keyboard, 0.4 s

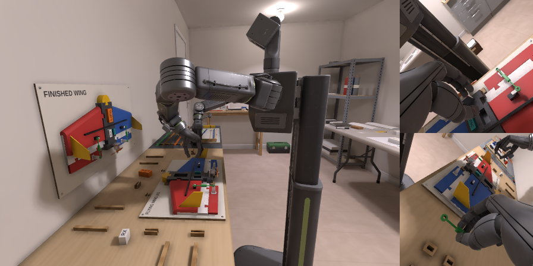R -9 312 1193, 0 100 1, -8 1 -100, 4, tips 13 31 105, 20 48 105, 6 48 105, -8 34 51, -18 34 46. L -37 274 772, 0 100 0, -100 0 9, 22, tips 13 -22 104, 20 -56 105, 6 -56 105, -8 -34 55, -18 -33 50. Base. Camera 426, -1 23 97, 100 3 0

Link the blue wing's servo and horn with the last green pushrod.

R> d13 r3 s91 q1 x4 little 0 1 -1
